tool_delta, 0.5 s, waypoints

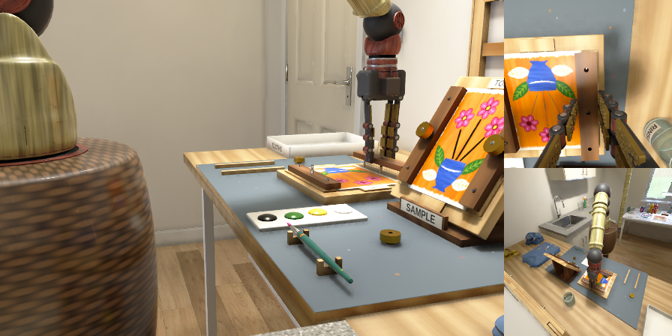R 277 192 1042, 1 100 -1, 95 0 31, 31. Base. Camera 270, 0 21 98, 100 1 0

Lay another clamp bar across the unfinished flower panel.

R500500516500500500469 B500500500
